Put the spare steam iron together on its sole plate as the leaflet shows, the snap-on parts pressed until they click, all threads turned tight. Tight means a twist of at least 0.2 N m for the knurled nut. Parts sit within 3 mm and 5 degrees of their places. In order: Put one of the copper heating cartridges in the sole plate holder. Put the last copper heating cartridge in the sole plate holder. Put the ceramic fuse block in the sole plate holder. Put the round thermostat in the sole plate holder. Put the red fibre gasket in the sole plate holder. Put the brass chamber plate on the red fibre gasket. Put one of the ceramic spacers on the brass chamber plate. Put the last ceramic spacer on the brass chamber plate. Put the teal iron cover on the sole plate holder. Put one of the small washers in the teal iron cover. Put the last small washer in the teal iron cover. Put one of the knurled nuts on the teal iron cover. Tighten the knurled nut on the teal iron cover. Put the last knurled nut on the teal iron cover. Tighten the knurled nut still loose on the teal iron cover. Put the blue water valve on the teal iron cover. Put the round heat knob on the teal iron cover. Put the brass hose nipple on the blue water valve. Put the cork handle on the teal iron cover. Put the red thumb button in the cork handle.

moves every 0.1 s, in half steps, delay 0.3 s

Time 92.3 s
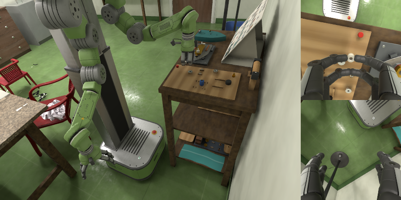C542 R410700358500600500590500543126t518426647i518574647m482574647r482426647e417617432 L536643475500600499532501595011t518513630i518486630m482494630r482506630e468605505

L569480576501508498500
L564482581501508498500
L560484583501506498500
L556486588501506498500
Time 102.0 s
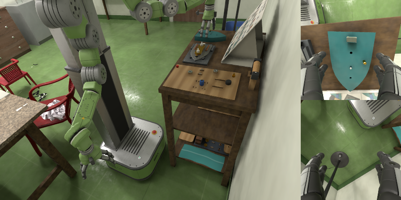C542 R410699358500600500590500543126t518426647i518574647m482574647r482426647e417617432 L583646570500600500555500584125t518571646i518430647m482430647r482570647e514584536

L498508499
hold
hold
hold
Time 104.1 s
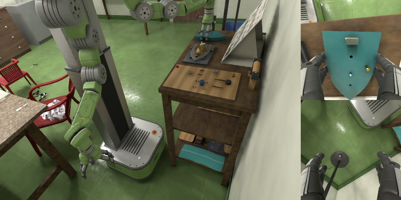C542 R410699358500600500590500543126t518426647i518574647m482574647r482426647e417617432 L583651570500600500555500584107t519562648i518439648m482440648r482560648e514587536

L496434498
L496452498
L498474499
hold
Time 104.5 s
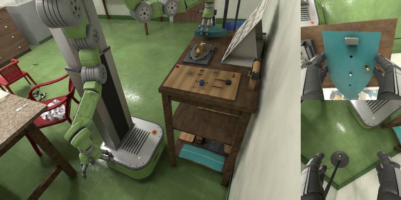C542 R411699358500600500590500543126t518426647i518574647m482574647r482426647e417617432 L583640570500600500555500584107t519562648i518439648m482440648r482560648e514583536

L498494499
hold
L496492495500502500500
L491486486500510500500
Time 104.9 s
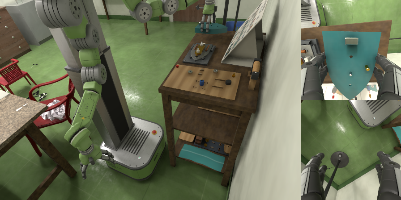C542 R411699358500600500590500543126t518426647i518574647m482574647r482426647e417617432 L583636570500600500555500584107t519562648i518439648m482440648r482560648e514581536

L485476472500522500500
L475472449500544500500
L465472428500564500500
L459474414500576500500
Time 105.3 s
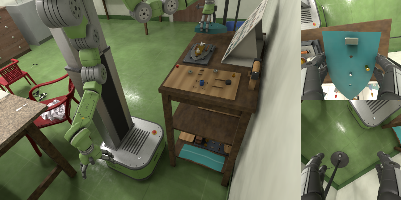C542 R411699358500600500590500543126t518426647i518574647m482574647r482426647e417617432 L582634568500600500559500581107t519562648i518439648m482440648r482560648e514581535

L455474405500582500500
L454478402499582502500
L453482399499582502500e450508454
L454488402499582502500e454524458
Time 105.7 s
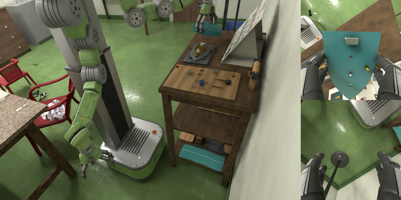C542 R410699358500600500590500543126t518426647i518574647m482574647r482426647e417617432 L576629553501600501589499545107t519562648i518439648m482440648r482560648e506581527

Re499492497 L455498405499582502500e458534464
L464522418499572502500e461534471
Re501494498 L470548437499554502500e468536479
L480558465498530504500e479534489
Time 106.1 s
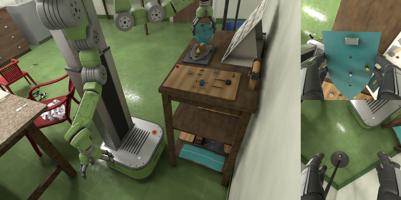C542 R410700358500600500590500544126t518426647i518574647m482574647r482426647e417619433 L566627532501600501599499486107t519562648i518439648m482440648r482560648e494584517

Re501494498 L492548489e490522497
L498528499e496510500
L499506502498500499500
hold
